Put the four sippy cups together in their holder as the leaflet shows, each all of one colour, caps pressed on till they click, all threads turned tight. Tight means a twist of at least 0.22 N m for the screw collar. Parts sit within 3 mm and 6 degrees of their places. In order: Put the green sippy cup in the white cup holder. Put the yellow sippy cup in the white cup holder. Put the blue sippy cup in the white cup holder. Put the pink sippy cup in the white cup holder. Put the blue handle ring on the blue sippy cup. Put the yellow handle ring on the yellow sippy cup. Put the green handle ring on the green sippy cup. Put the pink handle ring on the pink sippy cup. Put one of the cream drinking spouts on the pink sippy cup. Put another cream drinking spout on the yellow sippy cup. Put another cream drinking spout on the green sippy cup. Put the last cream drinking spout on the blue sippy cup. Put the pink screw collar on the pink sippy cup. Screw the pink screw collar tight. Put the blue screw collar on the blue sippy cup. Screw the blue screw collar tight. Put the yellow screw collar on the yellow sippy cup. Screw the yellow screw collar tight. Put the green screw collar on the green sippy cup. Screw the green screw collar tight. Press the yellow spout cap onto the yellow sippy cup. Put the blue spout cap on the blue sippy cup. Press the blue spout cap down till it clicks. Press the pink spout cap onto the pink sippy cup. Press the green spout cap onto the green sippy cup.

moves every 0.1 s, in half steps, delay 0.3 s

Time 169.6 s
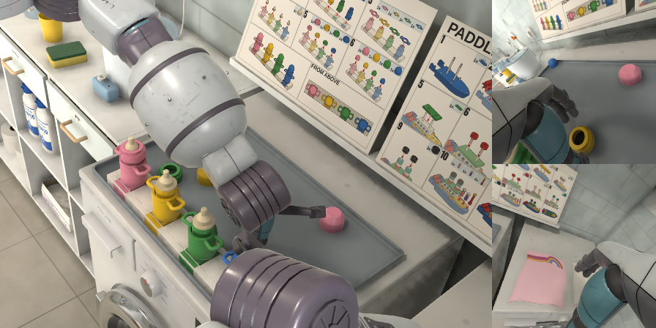C542 R537654331500600500597500526119t521486652i530630654m506630654e436622238 L513717441500600500508500400066t522485653i534399655m509399655e436611477

L500506500t499490500i500505500m500505500
L498504499t499497500i500505500m500505500
Lt500497499i500503499m500503499
L500498500500498500500t501491498i499506499m500506498
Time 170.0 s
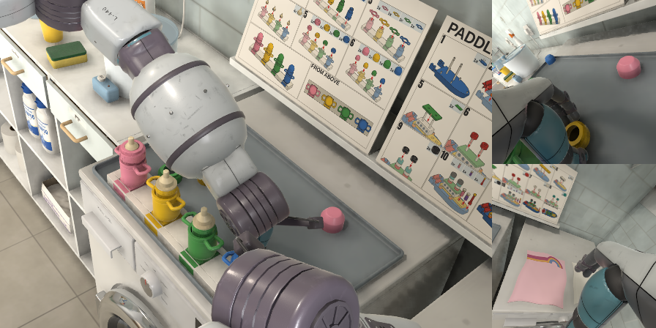C542 R537654331500600500597500526119t521486652i530630654m506630654e436622238 L513724441500600500508500400046t522476653i534409655m509409655e437615476

L501478498500482500500t502484496i499508498m500508497
L501454498500462500500i499507499m500507498
L500430500500434500500t501483497i499509499m500509498
L497418501500414500500
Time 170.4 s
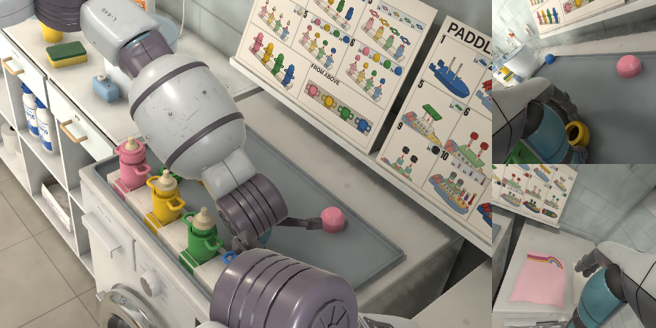C542 R537654331500600500597500526119t521486652i530630654m506630654e436622238 L513724441500600500509500400043t521475653i534411654m509411654e437615476

L492412504499402502500i499510498e506490480
L483416508499400502500
L471420515499398502500e489476517
L455428521497398501500e484446532
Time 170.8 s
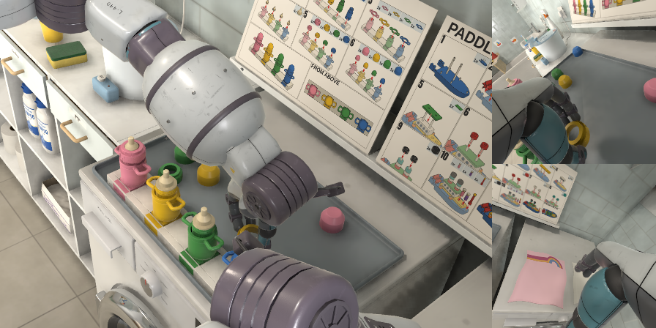C542 R537653330500600500597500525119t521486652i530630654m506630654e436622238 L513711441501600501548500412041t522474653i534412655m509412654e438614473

L441430531497398501500e464436565
L426432535496398502500e443448597
L415440542495400504500e424466623
L415440545494400501500e404468635
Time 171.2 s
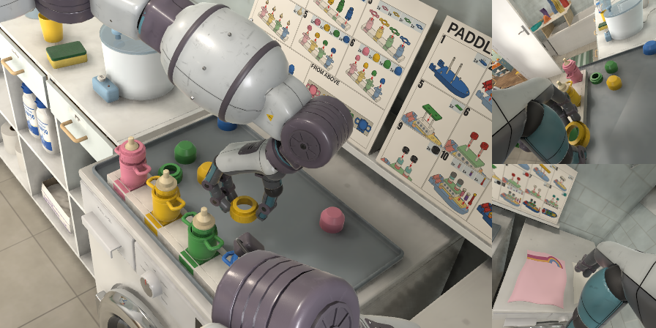C542 R537654331500600500597500526119t521486652i530630654m506630654e436622238 L507696443502600501593499464041t522474653i534413655m509412654e437607476

L414448544494398501500e388472637
L416454540494398501500e374478633
L426468535493400503500e370492621
L438488529494402501500
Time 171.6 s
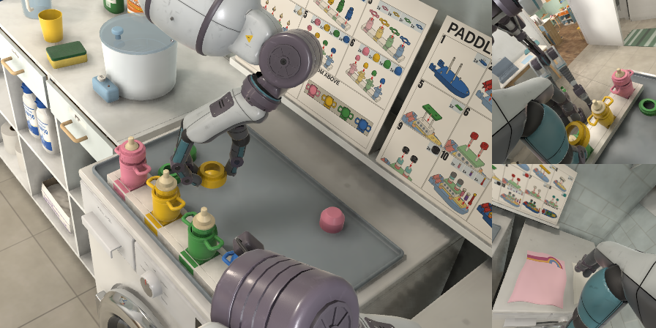C542 R537654331500600500597500526119t521486652i530630654m506630654e436622238 L492683451502600502594498533041t522474653i534413654m509412654e422598498

L457518522494402501500
L471538515496400499500
L485564509494400498500
L494576506495402497500e426504540
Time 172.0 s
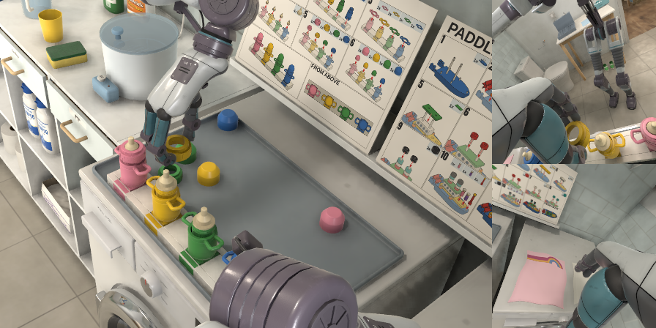C542 R537654331500600500597500526119t521486652i530630654m506630654e436622238 L477677458501600502551497586041t522474653i534413654m509412654e397594522

L498572503495420497500e446504527
L500554500497444498500e462516521
L498532499497470498500e476522515
Le487514508
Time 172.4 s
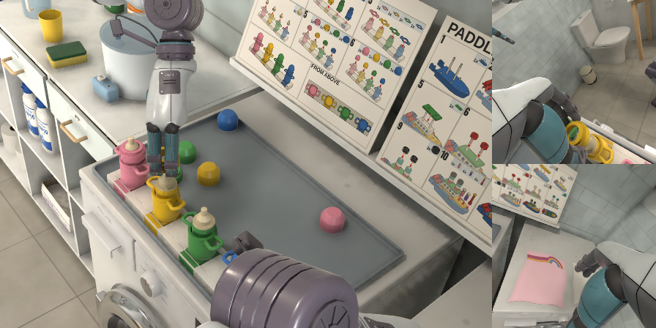C542 R537654331500600500597500526119t521486652i530630654m506630654e436622238 L473690460499600502477498597041t522474653i534413654m509412654e378595534

hold
L500502500
hold
hold
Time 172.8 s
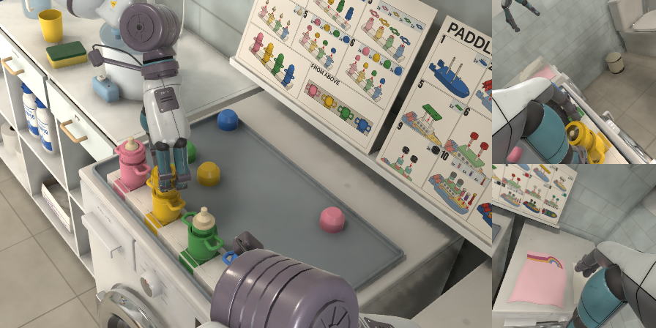C542 R537654331500600500597500526119t521486652i530630654m506630654e436622238 L473695460500600500459500591041t522474653i534413654m509412654e375598536

hold
L498500499t502482497
hold
hold
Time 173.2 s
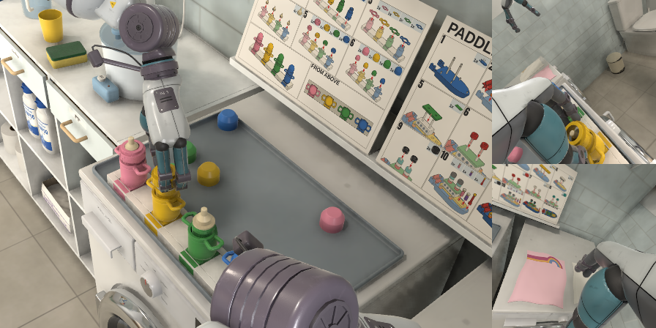C542 R537654330500600500597500526119t521486652i530630654m506630654e436622238 L473696460500600500459500591041t522474653i534413654m509412654e375598536

hold
L502508501502498501500
L503518499503498502500
L503524499
L501522498502506501500
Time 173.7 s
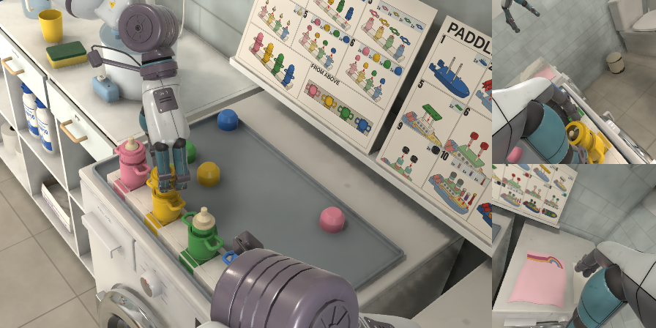C542 R537654331500600500597500526119t521486652i530630654m506630654e436622238 L473696459500600500459500591041t522474653i534413655m509412654e375598536

L500514500500528500500
L500506500500556500500
L497506501502586501500
L498506499503606502500
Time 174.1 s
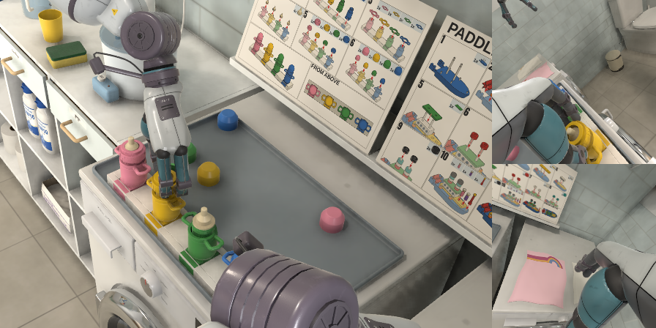C542 R537654331500600500597500526119t521486652i530630654m506630654e436622238 L473700459499600502461498592041t522474653i534413654m509413654e378601535

L500506500503616502500e596520446
L500506500502618504500
L498506499502620504500
L498506499505620503500e591496428
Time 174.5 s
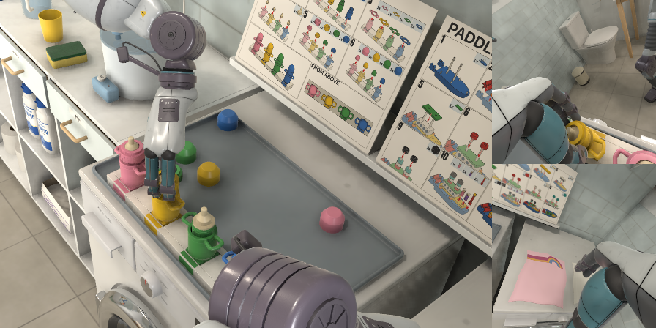C542 R537653331500600500597500525119t521486652i530630654m506630654e436622238 L473700459501600502512498599041t523474653i534413654m509413654e386606531

L499506502506618502500
L499506502506618502500
L499506502506618502500e551482448
L500506500506620502500
